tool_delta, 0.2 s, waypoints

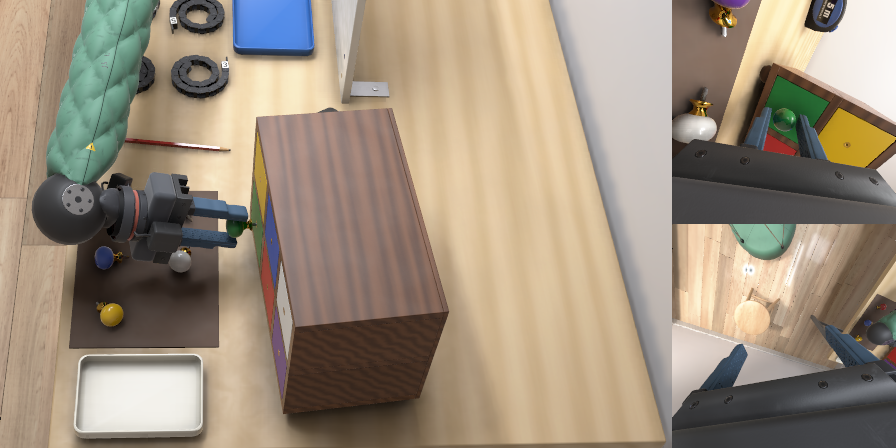R -582 822 759, 0 100 0, 79 0 61, 110. L -15 1150 851, 93 31 17, 27 -93 24, 36. Camera 1222, 8 80 60, 99 -10 0

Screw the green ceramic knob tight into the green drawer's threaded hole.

R500500500500500500500 L500500501499499490489
